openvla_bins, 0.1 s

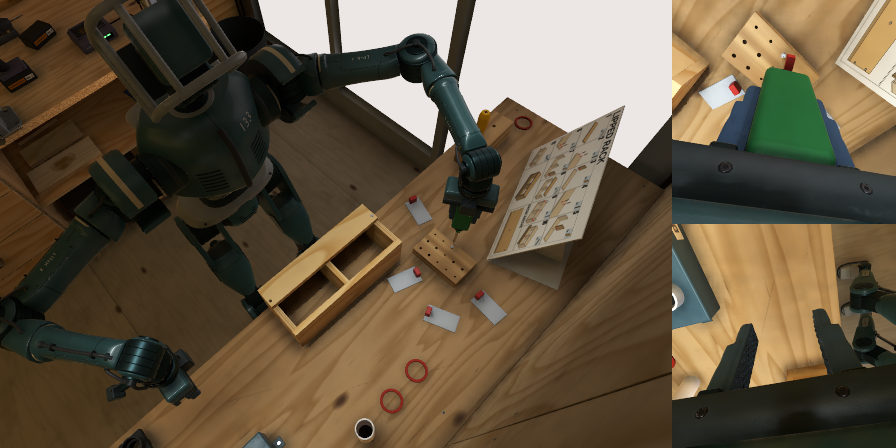R -309 327 913, 7 49 87, -67 -63 41, 50. L 305 -20 1058, 8 47 88, 96 21 -20, 42. Base. Camera 1147, -8 -48 -87

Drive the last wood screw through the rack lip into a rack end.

128 128 128 128 128 128 117 128 128 128 128 128 128 73 128 128 128
